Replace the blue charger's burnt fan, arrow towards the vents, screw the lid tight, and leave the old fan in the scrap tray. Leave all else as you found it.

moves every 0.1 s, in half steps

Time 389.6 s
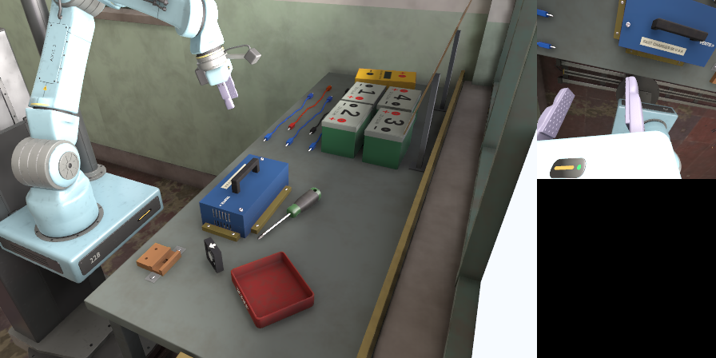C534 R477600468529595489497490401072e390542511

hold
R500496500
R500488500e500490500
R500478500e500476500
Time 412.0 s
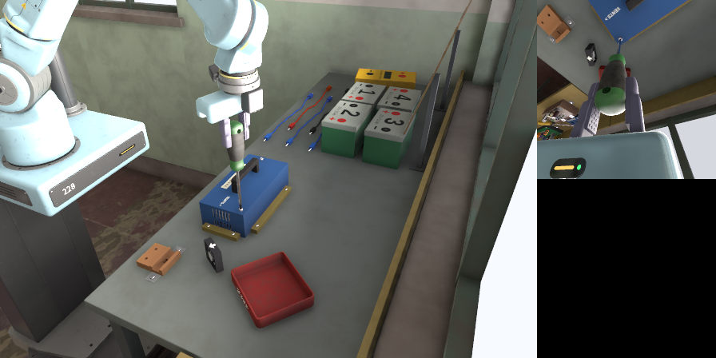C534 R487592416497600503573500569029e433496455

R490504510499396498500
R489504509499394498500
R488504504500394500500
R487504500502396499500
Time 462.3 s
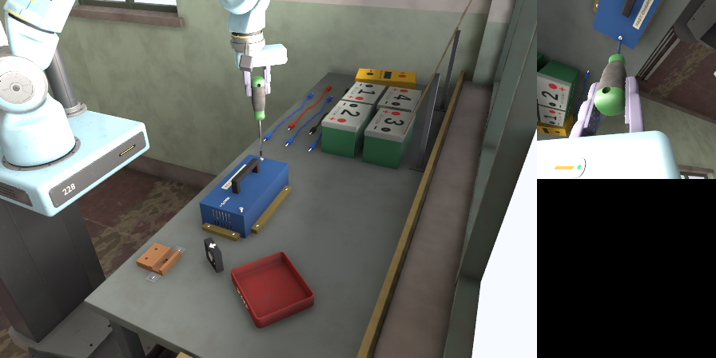C534 R489590462500600497401500485029e424494485

R501500512500594500500
R504500512500608500500
R507500515498614501500
R510502513498616501500
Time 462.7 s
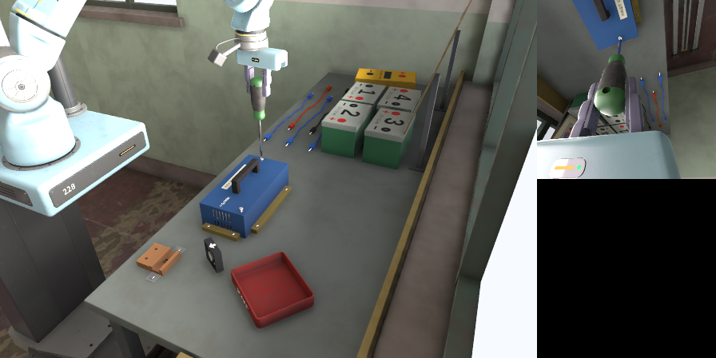C534 R491590465498600497422500562029e425501497

R512502509500616500500
R515500506500620500500
R514500502500616500500
R516502501498616501500
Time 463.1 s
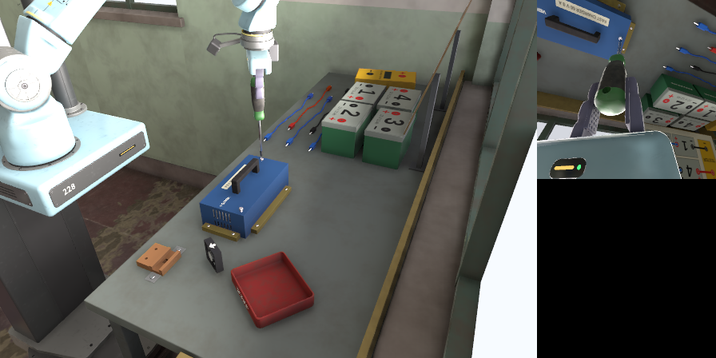C534 R493590466497600500490500599029e429512508

R515500496500616500500
R514500492500618500500
R510500490500608500500
R508500491500596500500e517534509
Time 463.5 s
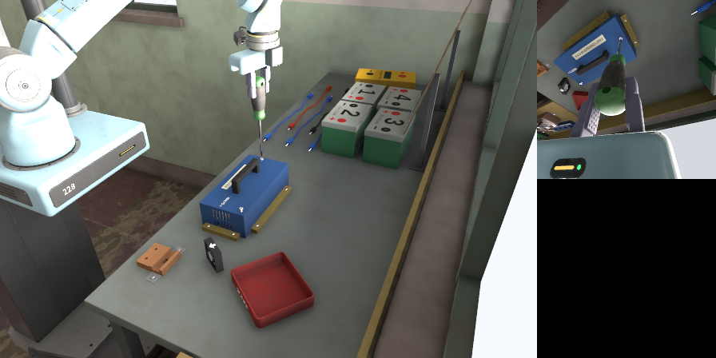C534 R496590465498600502569500572029e434525515

R507500489501590502500e516528505
R505500484501600502500
R501502484500610500500
R496502485500616500500
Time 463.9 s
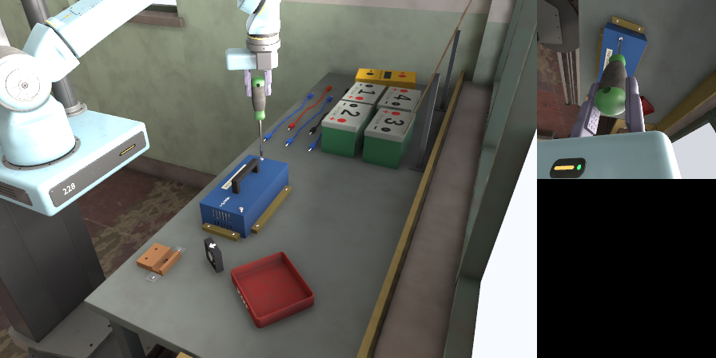C534 R497590462500600503600500493029e438534517

R493500485500618500500
R492500486500618500500
R487500490500618500500
R487500493500618500500
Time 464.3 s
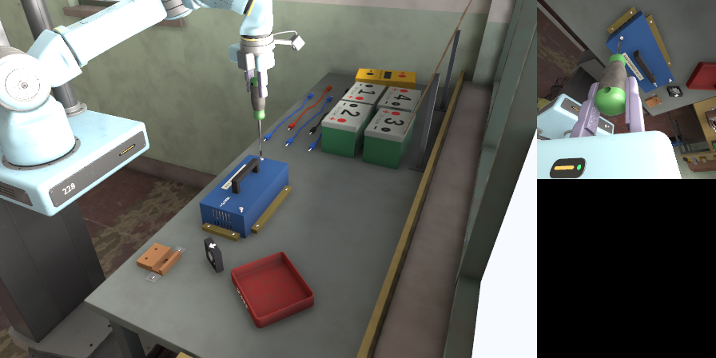C534 R495589459503600502557500418029e442548521

R485502494500616500500e515572506
R485502497500608500500e509566508
R488500501500596500500e501532507
R488498504500596500500e493510511
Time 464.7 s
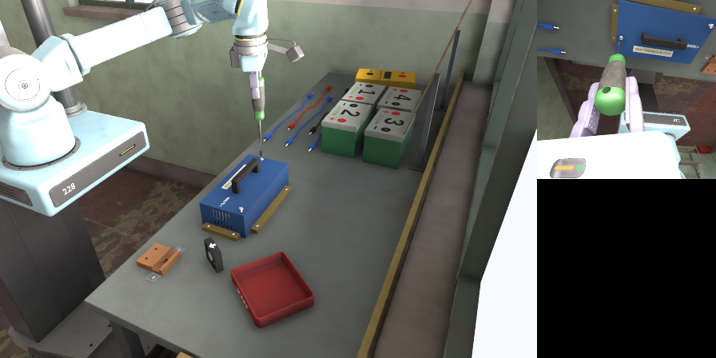C534 R492590459504600500490500401029e443560523

R488500507500594500500e492500509
R489500509500594500500e492500509
R492498509500594500500e492498509
R497498512498594501500e492498509
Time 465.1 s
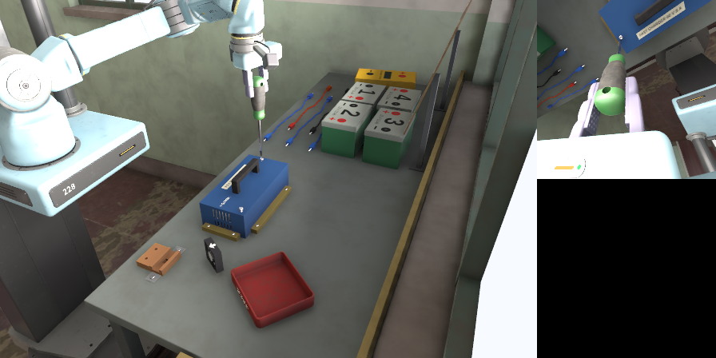C534 R490589461502600497421500439029e441560525

R499500511498572501500e493502508
R498500504500534500500e498498501
hold
R499500498
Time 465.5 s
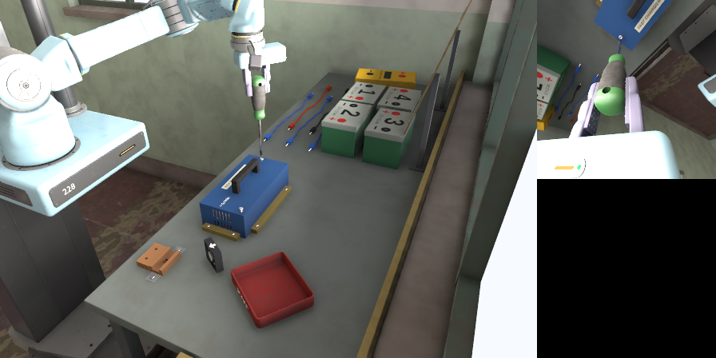C534 R490590461501600497409500459029e441560526

R500500500500500500500
R500502497
R502504496e498496501
R502510496e497494502
R500516500e498498501
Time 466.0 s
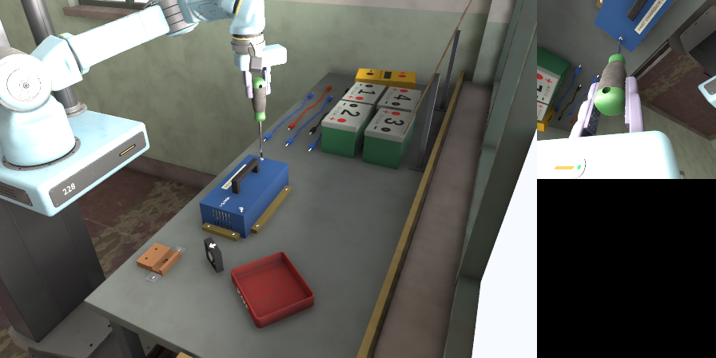C534 R490591461501600497408500460029e441559526

R500516500e496506505
Re500502500
hold
hold
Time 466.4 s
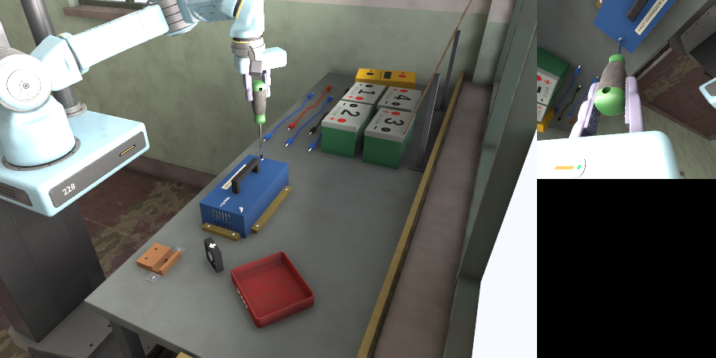C534 R490592461501600497409500460029e440559526

R500508500
R500508497500474500500
R503508490500426500500
R507508489498392501500
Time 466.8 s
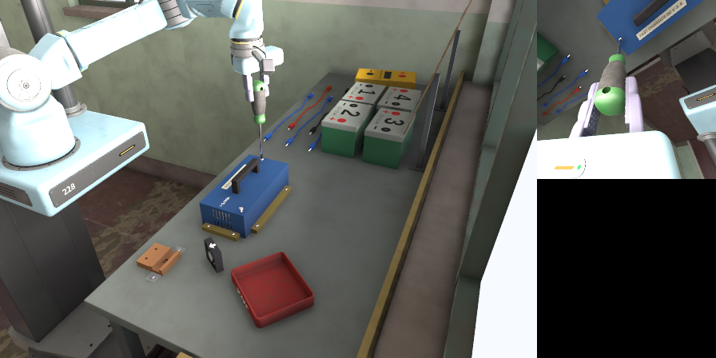C534 R490592460503600498429501430029e440555526

R509508488498382501500
R514508489500382503500
R514508492500382503500
R515508493500380503500
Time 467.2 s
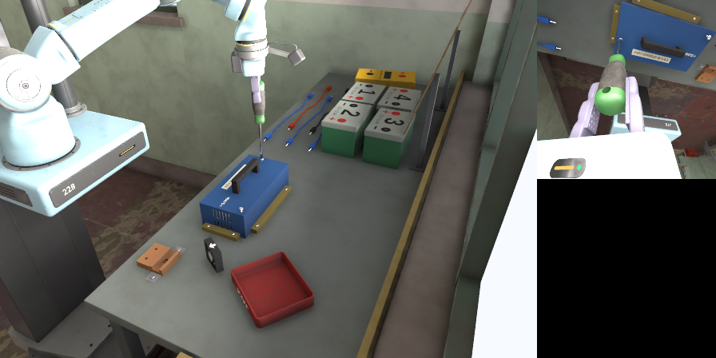C534 R493592458505600501510501400029e438539521

R513508497498380501500
R516508501497380502500
R515508503497380502500
R512508509496380501500
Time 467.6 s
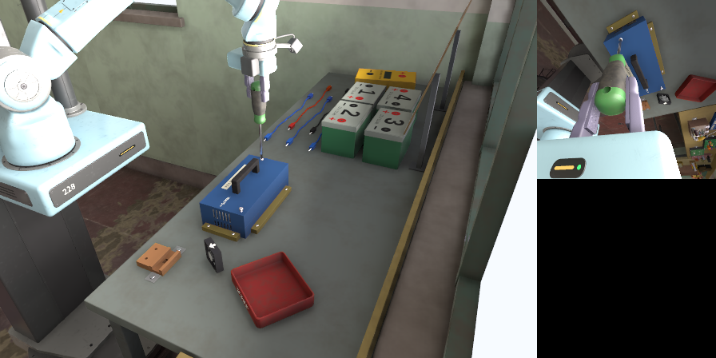C534 R496592459502600504584501445029e437525512

R509508508497380500500
R507508509497380500500
R506508511497382500500e489454460
R501508514496378498500e486456463
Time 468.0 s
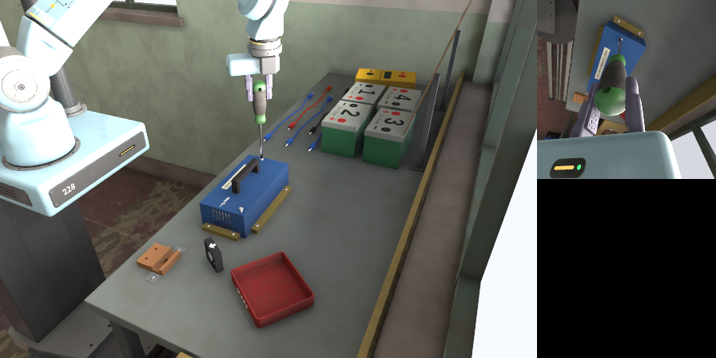C534 R497592462498600505598501520029e435514503

R496508511498378497500e486460465
R493508511498380497500e486464465
R492508509498382497500e486466465
R491508507498382497500e486468465
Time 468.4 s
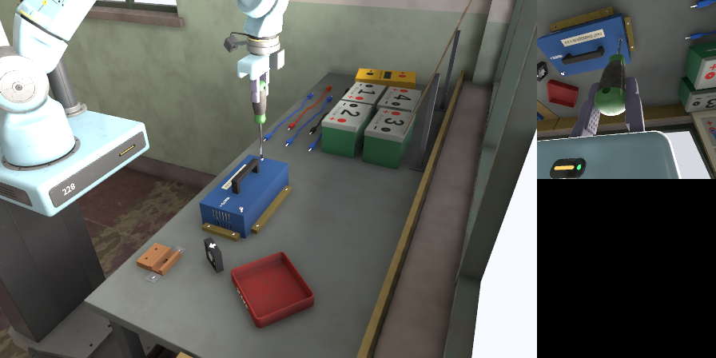C534 R495592465496600502534500594029e431505495

R491508505499378498500e485466461
R487508500500380497500e487470460
R486508498500380497500e484470459
R488508494500384497500e485474458
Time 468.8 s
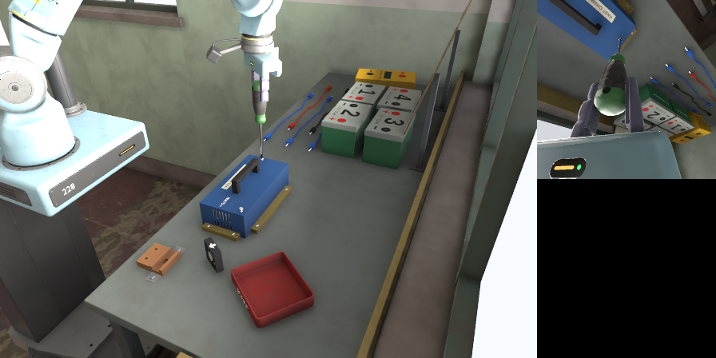C534 R492592465496600498448499586029e428498486

R489508493500392497500e488482471
R490508490500398497500e490488487
R491508489500398497500e492492493
R493508491499400498500e495494494
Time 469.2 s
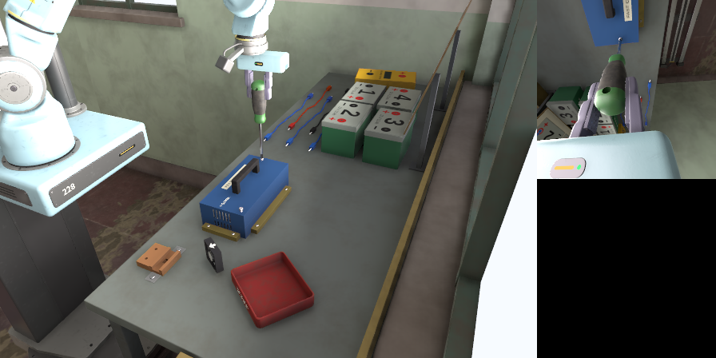C534 R490592463499600497403500526029e426495482

R499508488500404500500e498496494
R499508488500402500500e501498494
R499508486502414499500e501498494
R500508490502452499500
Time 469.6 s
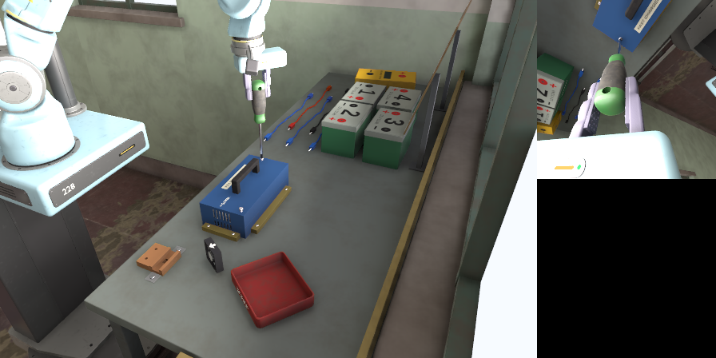C534 R490592461502600497407501463029e425493480

R500508497500484500500
hold
hold
R502496499e500504510
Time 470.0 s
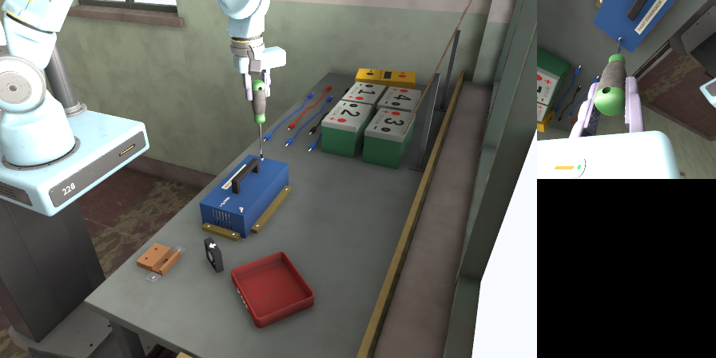C534 R490592461502600497408500460029e425493480

R501486502498508501500e496504521
R499486508498550501500e495510536
R500494513500594500500
R504500515500614500500
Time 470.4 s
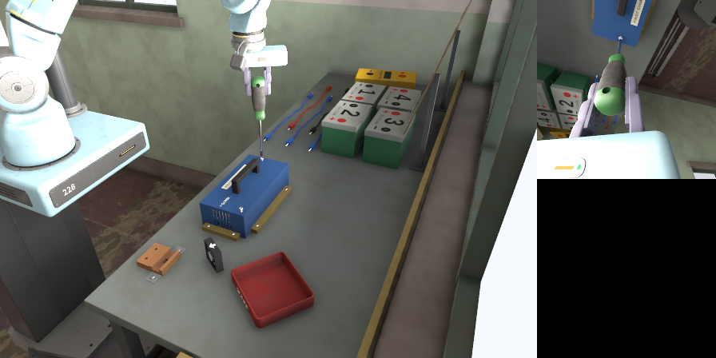C534 R490590463500600497400500506029e424496488

R505500514500618500500
R509500511500620500500
R510500510500616500500
R515502509498616501500
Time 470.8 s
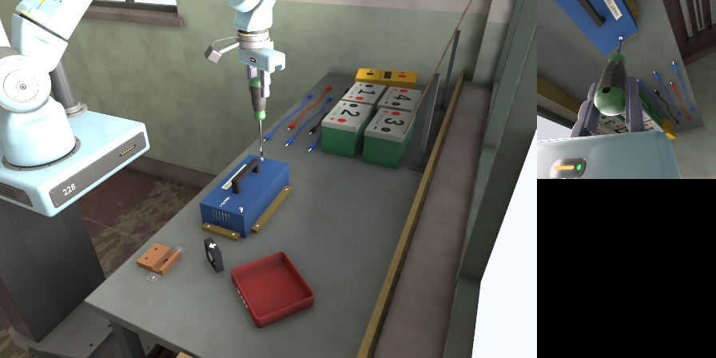C534 R491590465498600498435500576029e427504500

R516502505498618501500
R516502501500618500500e524550537
R515500496500618500500
R511500494500616500500
